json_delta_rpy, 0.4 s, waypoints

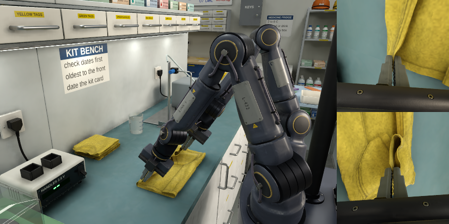R 442 -60 69, 49 1 -87, 87 3 50, 2. L 496 170 37, 50 1 -87, -87 -3 -50, 2. Base. Camera 58 833 567, 44 -84 -33, -89 -46 1

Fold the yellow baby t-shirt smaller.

{"right": {"position": {"x": -19.0, "y": -0.3, "z": -20.8}, "rotation": {"roll": 0.0, "pitch": -3.8, "yaw": -0.4}, "grip": 0.00}, "left": {"position": {"x": -4.3, "y": -0.8, "z": -4.9}, "rotation": {"roll": 0.1, "pitch": -3.5, "yaw": 0.0}, "grip": 0.00}, "base": {"forward": 0.6, "left": 0.6, "turn_left": -0.1}}
